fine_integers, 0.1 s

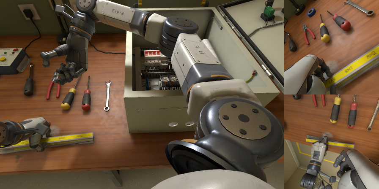R 478 -104 985, -24 97 -1, -1 -1 -100, 28, tips 16 17 107, 16 77 108, 6 44 74, -10 40 66, -21 39 60. L 475 20 755, -14 11 -98, -76 62 18, 11, tips 18 -28 107, 18 -63 108, 6 -44 67, -10 -41 60, -21 -40 54. Camera 91 -55 1281, 42 -45 -79, -74 -68 0
47752,-10395,98529,-15713,-1803,1935,2850,1647,1678,10661,1599,7706,10755,624,4350,7391,-974,4004,6581,-2136,3928,5981,47536,2003,75479,13050,-27567,-2541,1059,1751,-2792,10728,1759,-6342,10821,638,-4360,6742,-963,-4058,5953,-2077,-4010,5398

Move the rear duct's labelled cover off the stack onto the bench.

47752,-10395,98533,-15714,-1803,1933,2808,1636,1655,10649,1570,7682,10755,625,4370,7402,-979,4002,6569,-2097,3915,5905,47476,2046,75729,12746,-28064,-1828,0,1750,-3591,10329,1873,-5440,10423,638,-4360,6486,-965,-4130,5797,-2078,-4092,5236
